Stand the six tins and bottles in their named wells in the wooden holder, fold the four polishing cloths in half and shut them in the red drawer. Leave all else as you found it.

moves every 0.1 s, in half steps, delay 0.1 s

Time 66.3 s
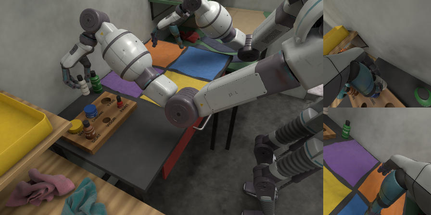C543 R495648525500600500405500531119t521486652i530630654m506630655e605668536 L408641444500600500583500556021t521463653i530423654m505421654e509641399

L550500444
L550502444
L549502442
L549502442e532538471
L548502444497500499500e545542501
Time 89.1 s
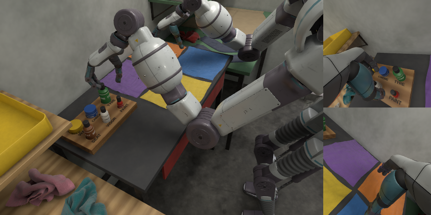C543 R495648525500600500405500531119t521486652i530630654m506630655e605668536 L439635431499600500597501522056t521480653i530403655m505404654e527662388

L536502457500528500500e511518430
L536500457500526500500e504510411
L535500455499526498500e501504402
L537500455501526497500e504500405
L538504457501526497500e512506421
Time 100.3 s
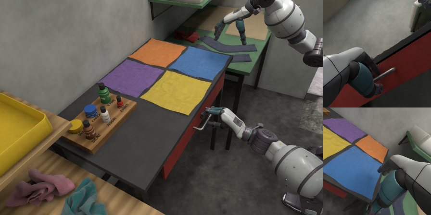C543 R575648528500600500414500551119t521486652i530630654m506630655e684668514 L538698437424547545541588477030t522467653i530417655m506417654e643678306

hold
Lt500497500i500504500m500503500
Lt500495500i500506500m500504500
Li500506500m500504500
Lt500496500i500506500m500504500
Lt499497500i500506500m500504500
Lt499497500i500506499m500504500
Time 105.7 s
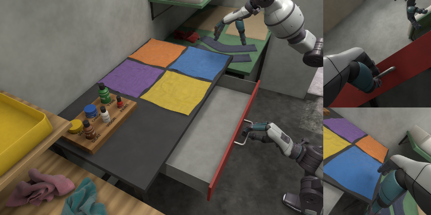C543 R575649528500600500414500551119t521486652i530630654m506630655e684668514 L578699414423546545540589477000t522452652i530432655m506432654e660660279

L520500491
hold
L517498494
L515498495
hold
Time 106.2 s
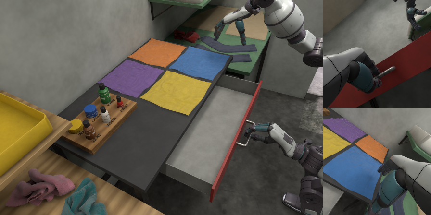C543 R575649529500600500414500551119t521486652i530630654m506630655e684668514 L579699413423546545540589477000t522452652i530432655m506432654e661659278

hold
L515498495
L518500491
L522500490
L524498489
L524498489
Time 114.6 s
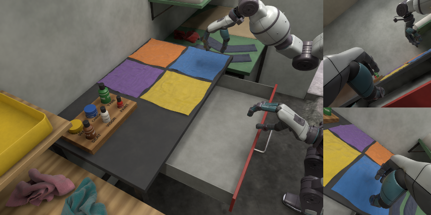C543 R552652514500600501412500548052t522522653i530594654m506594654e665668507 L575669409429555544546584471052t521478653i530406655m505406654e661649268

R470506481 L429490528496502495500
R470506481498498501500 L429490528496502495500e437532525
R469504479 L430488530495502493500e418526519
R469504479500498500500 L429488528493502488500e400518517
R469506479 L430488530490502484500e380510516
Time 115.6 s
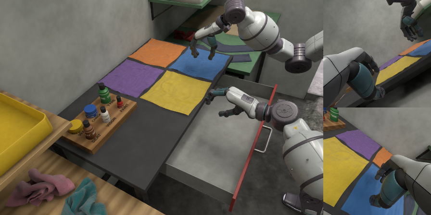C543 R536655504500600501411499545052t521522653i530594654m506594654e653667501 L539665424445576536562566457052t521478653i530406655m505406654e609655280

R470506481500498500500 L429488532486502479500
R470506481e484488510 L431488531487502481500
R469504479499498503500e488480526 L432488531487502481500
R470504483e485482518 L438492529488502479500
R470504481500498500500 L444496529486502478500
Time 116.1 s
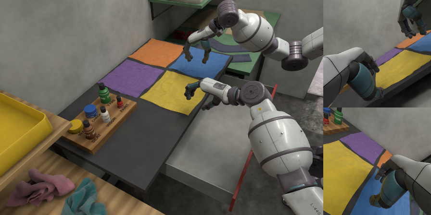C543 R529656499499600501410499544052t521522653i530594654m506594654e649664503 L523663430458587528571550450052t521478653i530406655m505406654e588651288

R469506479500498500500 L449498525486502478500
R469506479e483486506 L451496524486502479500
R474510482499498503500e491480522 L451498524486502479500
R478512487e492484518 L454498525484502480500
R482520485 L456500524486502479500
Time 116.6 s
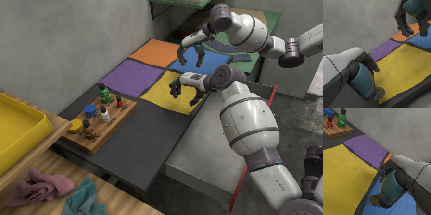C543 R522658494499600501410499543052t521522653i530594654m506594654e644660504 L511663436476596516578529444052t521478653i530406655m505406654e570646301

R482522485 L458500524487502481500
R484522486 L459500521488502483500
R487522488 L463498520488502483500
R490520491 L466500517490500484500e466482542
R491520493 L471502515491500488500
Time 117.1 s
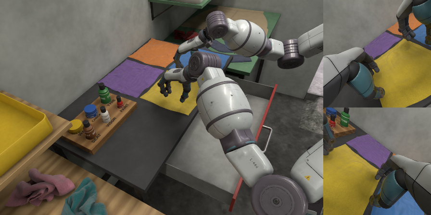C543 R517664491499600500410499543052t521522653i530594654m506594654e642661502 L500664442494600504580507440052t521478653i530406655m505406654e557642317

R492514495e499496504 L475506513493500492500
R494514494e499492515 L481508511496500495500
R494510496e500488519 L484512510499500496500
R496510495e500490517 L488514509
R496506495500500500500e500492511 L489510506
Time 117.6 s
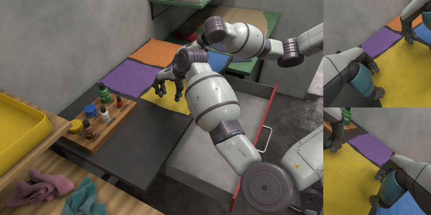C543 R515667489499600500410499543052t521522653i530594654m506594654e642659505 L495666444499600501580501440052t521478653i530406655m505406654e554641323

R499508496 L491510503
R497504497 L492508503
L494508502
hold
R500500500
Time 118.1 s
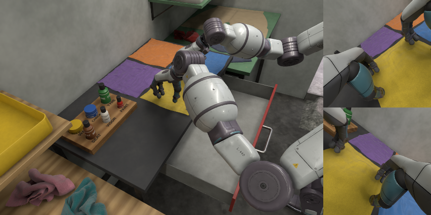C543 R515668489499600500410499543052t521522653i530594654m506594654e642659505 L494668445499600501580501440052t521478653i530406655m505406654e554641324

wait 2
R500504500 L498502501
R499506498 L494506502
R501510496 L491510505
R501512496 L489510506
R501516497 L491512505
R501514497 L492514503
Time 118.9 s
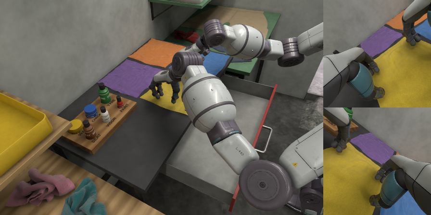C543 R515671488499600500410499543052t521522653i530594654m506594654e643660504 L492670446499600501580501440052t521478653i530406655m505406654e554642325

R502512499 L496514501
R500506500 L498510501
L500504500
hold
R500502500
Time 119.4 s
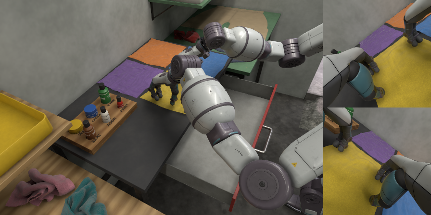C543 R515673488499600500410499543052t521522653i530594654m506594654e644660504 L491673446499600501580501440052t521478653i530406655m505406654e554642325

hold
hold
hold
L500502500
R500502500 L500504500
R500506500 L500506500
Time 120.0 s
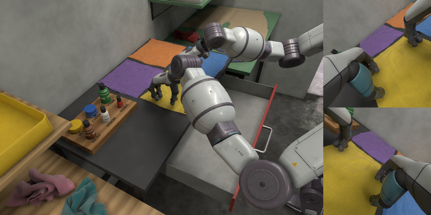C543 R515673488499600500410499543052t521522653i530594654m506594654e644660504 L491673446499600501580501440052t521478653i530406655m505406654e555642325

R500508500 L500508500
R500508500 L500508500
R500508500 L500508500
L500508500
L498508501
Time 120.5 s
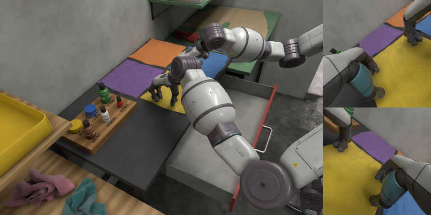C543 R515674488499600500410499543052t521522653i530594654m506594654e644660504 L491674446499600501580501440052t521478653i530406655m505406654e555643325

L498508501
hold
hold
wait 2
R498508501500498500500 L498508501498500501500
R498506501499498498500 L498508501497500499500
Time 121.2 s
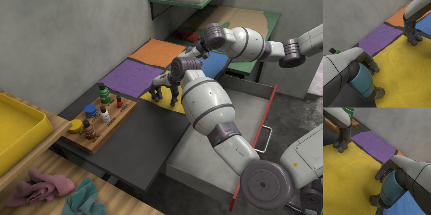C543 R515674488499600500410499543051t521522653i530594654m506594654e644660504 L491675446500600500580501440052t521478653i530406655m505406654e555643326

R498506501499500496500
R498506501 L498506501499500498500
Ri500500501m500501501
R500508500
Ri500501501m500502501 L500508500
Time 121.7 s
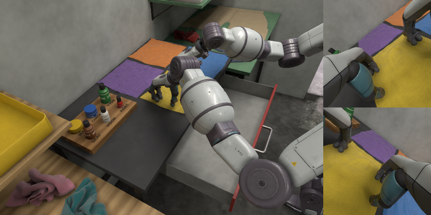C543 R515674488501600500409501542051t522522653i530593654m506593654e643660504 L491675446501600499580499440052t521478653i530406655m505406654e555643326

hold
Lm501500500
hold
hold
Ri500502500m499503500
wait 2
Rt500504500i500496500m500496500 Lt500496500i500503500m500503500
R498508501500500500500t500505500i500495500 Lt500495500i500505500m499505500
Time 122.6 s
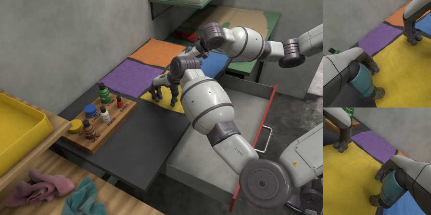C543 R515674488500600500409500542051t522522653i530594655m505594654e643660504 L491675446500600500580499440052t521478653i530406655m506406654e555643326

Rm500495500
R500508500t500501500i500495500m500495500 Lt500495500i500505500m500505500
Ri500495500m500495500 Lt500495500i500506500m500505500
Ri500495500m500495500 L497508499t500495500i500506500m500505500
Ri500494500m500495500 Lt500494500i500507500m500505500
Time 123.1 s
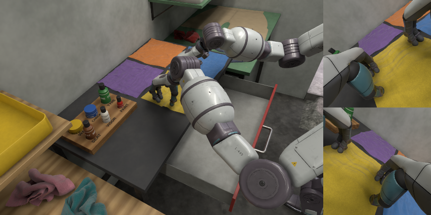C543 R515674488500600500410500543044t521523653i530589655m505586654e643660504 L491675447500600500580500440042t521473654i529408655m506413655e555643326

R502508499t500501500i500493500m500495500 Lt500494500i500508500m500505500
Ri500493499m500495500 Lt500494500i500509499m500505500
R502508499i500491499m500495500 Lt500494500i500510499m500505500
Ri500491499m500495500 Lt500495500i500510499m500505500
Ri500494500m500495500 L499508498t500494499i500508499m500505500
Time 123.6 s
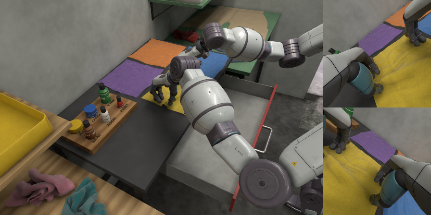C543 R515674488499600500410500543037t522523653i530581655m505580655e644660504 L491675446501600500580499440027t521466654i530416655m506420655e555643326

Ri500494500m500499500 Lt500494500i500507500m500505500
Ri500494500 Lt500493500i500507500m500505500
R502510499i500493500 Lt500495500i500503499m500506500
Ri500492499 Lt500494500m500506500
Rt500508499i500493498m500498499 L501508497t500494500m500506500
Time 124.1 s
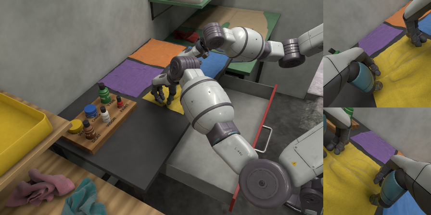C543 R515673488499600500410499543034t522523653i530577656m505579655e643660504 L491675447500600500580500440014t521459654i530420655m506429655e555643326

R501510497t501517497i499488495m501494498 Lt500494500m500506500
R501508497t502524495i499483494m501492497 Lt500493499m500506499
Rt502523494i499485494m500492497 Lt500492499m500506499
R498506501t501515496i500490497m500494499 Lt500492499m500505499
R498506501t500509498i500494498m500495499 Lt500491499m500503500
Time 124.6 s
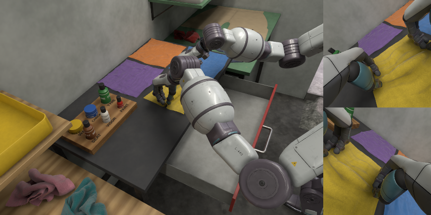C543 R515674488500600500409500543000t523547649i529561651m506569651e644661504 L492675446501600499580499439004t521454655i530422654m505437655e554643326

Ri500493498 Lt501490497i500503499
R500508500t501509498i500491498m500496500 L496508499t501481494i500509498m501505498
Rt501510497i499490497m500496500 Lt502474490i500513496m501508496
Rt501511497i499489496m500496500 Lt502474489i500512496m501509495
Rt501512497i499487496m500496500
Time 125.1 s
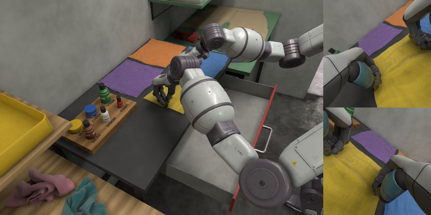C543 R515674488500600499409500542000t522548650i529560653m506563651e644661503 L491675446501600499580499439000t523442652i530429652m506438655e554643326

Lt501482492
R499510503t502514496i499486495m500497500
Rt502516495i498486494m500496499
R499508503 L497504499
R501504502t503517494m500497499 L498500501
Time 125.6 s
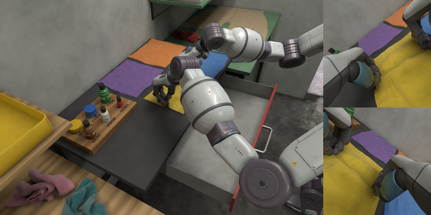C543 R515674488500600499409500542000t519547651i526559654m506559651e643660503 L491675446501600499580499439000t523442651i530428653m506440654e555643326

R501498504 L498494501
R501492504 L498486501
R501484502m501498499 L497480499
R499478498t505518494 L499478498
R499478498 L499480498
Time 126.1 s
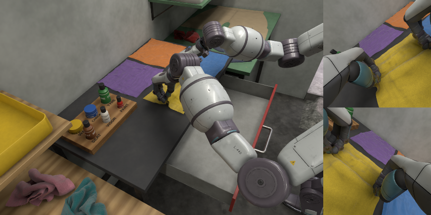C543 R515671488500600500409500542000t519547651i526559654m507558651e642660504 L491671446501600499580499440000t522440651i530428653m506445651e553642327

R500480500m500497499 L500480500
R500486500 L501486502
hold
Ri503489494m500499499
Ri503490495
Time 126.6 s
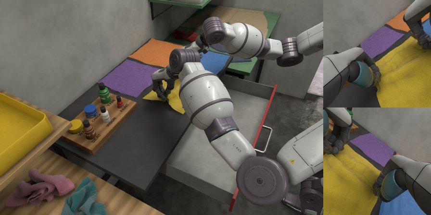C543 R515668488500600500409500542000t519548651i527560654m506558652e641659504 L491668446501600499580499440000t522440651i530428653m506445651e553641327

R500500500t503511497i502494497m500501500 L500500500
R500496500t502502499i501498499m500502501 L500496500
R500494500t501494501i501502500m499504502 L500494500
R500490500 L500488500
R500486500m500502501 L500486500
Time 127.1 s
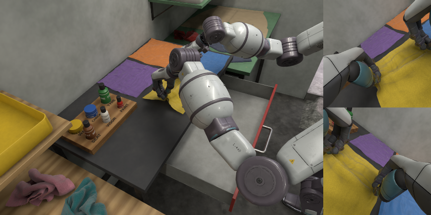C543 R515667488500600500409500542000t521545652i531563654m505563654e641658504 L491667446501600499580499440000t522440651i530428653m506445651e552640327

R500480500t501506499i499496499m500498499 L500482500
R500480500t502515495i499490496m501495497 L500482500
R500480500t500497501i500503501m500501500 L500480500
R500482500t500498502m500503502 L500482500
R500486500 L500486500
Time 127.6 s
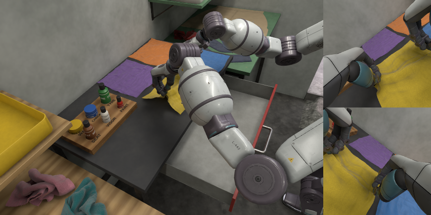C543 R515661488500600500409500542000t521545652i530564654m506563654e639657505 L491662446501600499580499440000t522440651i530427653m506445651e551639328

R500492500t500501501 L500492500
Rt500504500 L500496500
Rt500504500
Rt500504500
R500500500t501506498i499495498m500498498
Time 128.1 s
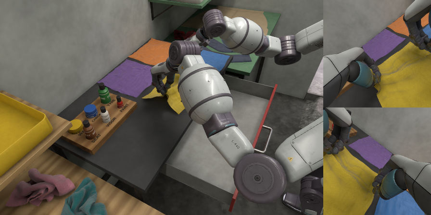C543 R515660488500600500409500542000t521549653i530566655m506564655e638656505 L491661446501600499580499440000t522440651i530427653m506445651e551638328

Rt501510496i499491497m500497498
R500502500t501502498i499499499m500504500
R499504498t500486501i500509500m500512501
R499510498t500475502i500523501m500525502
R499514496t500476501i500524501m500519500
R499518496i500518500m500514500
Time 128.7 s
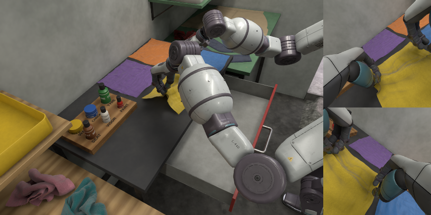C543 R515661488500600500409500542026t521533654i530580655m506581655e639657504 L491661446501600499580499440000t522440651i530427653m506445651e551638328

R499518496m500508500
R499520496
R499520496m500503500
R499520496
R499520496
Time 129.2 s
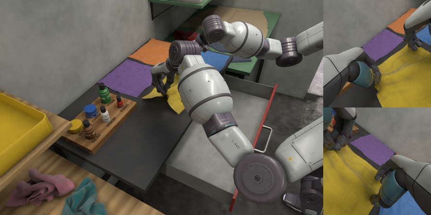C543 R515666487500600500409500543047t521524653i530592655m506592655e640658503 L491661446501600499580499440000t522440651i530427653m506445651e551639328

R499520498
R500522500
R501520502
R500518500
R500510500
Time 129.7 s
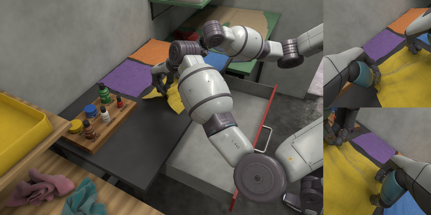C543 R514671486500600500409500542048t521524653i530592655m506592655e642660502 L491661446501600499580499440000t522440651i530427653m506445651e551639328

R500506500
R500502500
hold
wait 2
R500504500
R500506500
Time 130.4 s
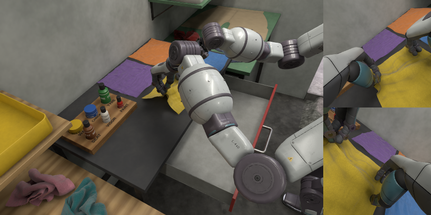C543 R514673486500600500409500542048t521524653i530592655m506592655e642661502 L491661446501600499580499440000t522440651i530427653m506445651e551638328

R500510500
R500508500
R502512499
L500500500
Ri500501500
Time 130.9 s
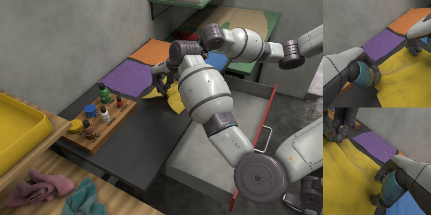C543 R514674486499600500409500542048t521524653i530592654m506592654e643661502 L491660446501600499580499440000t522440651i530427653m506445651e551638328

R500510500
Rt501500500
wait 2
Rt500503500i500498500m500497500
Rt500506500i500494500m500494500
R500510500500500500500t500510500i500491500m500490500
Rt500503500i500499500m500499500
Rt501513498i500495499m500495499
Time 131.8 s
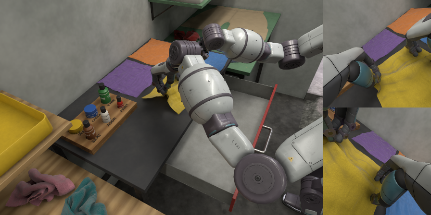C543 R514674486499600500409499542038t521527653i530585654m506587655e643661502 L491660446501600499580499440000t522440651i530427653m506445651e551638328

Rt502522495i500489497m500494498
Rt502525494i500486497m500492498
R498508501t502519495i500489498m500493499
Rm500494499
R504508499t500501500
